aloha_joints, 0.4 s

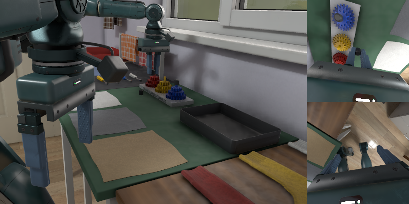R joints 89 39 -81 127 -86 97 -92, 334 -113 130, 0 0 -100, 0 -100 0, 110. L joints 65 104 -67 101 96 -87 -52, 297 564 111, -1 0 -100, -76 -64 1, 17. Torso joints 266. Base. Camera 530 -422 327, -21 92 -32, 97 23 3
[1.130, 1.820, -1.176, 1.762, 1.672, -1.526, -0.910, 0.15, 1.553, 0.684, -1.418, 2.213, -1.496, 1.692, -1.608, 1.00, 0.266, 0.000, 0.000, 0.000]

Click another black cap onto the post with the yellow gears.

[1.120, 1.682, -1.118, 1.482, 1.619, -1.584, -1.061, 0.00, 1.554, 0.684, -1.418, 2.214, -1.496, 1.692, -1.608, 1.00, 0.266, 0.000, 0.000, 0.000]
